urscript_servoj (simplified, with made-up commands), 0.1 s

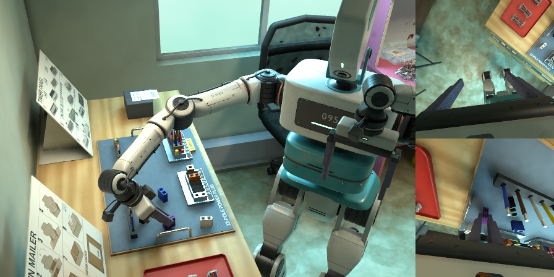R joints 88 35 -110 38 -57 107 -149, 478 -348 45, -50 27 -82, -49 -87 1, 15. L joints 135 35 -98 106 -50 98 -109, 350 130 314, 0 0 -100, 0 -100 0, 128. Torso joints 312. Base. Camera 1253 233 1035, -71 -40 -58, -51 86 2
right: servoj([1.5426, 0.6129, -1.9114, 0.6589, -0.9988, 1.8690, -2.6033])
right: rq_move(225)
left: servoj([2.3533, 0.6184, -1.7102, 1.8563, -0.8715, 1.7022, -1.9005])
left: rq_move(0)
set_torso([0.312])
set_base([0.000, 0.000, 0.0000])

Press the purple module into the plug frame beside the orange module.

right: servoj([1.5673, 0.6361, -1.9074, 0.7014, -1.0005, 1.8724, -2.5812])
right: rq_move(255)
left: servoj([2.3538, 0.6189, -1.7099, 1.8574, -0.8712, 1.7020, -1.8997])
set_base([0.000, 0.000, 0.0003])
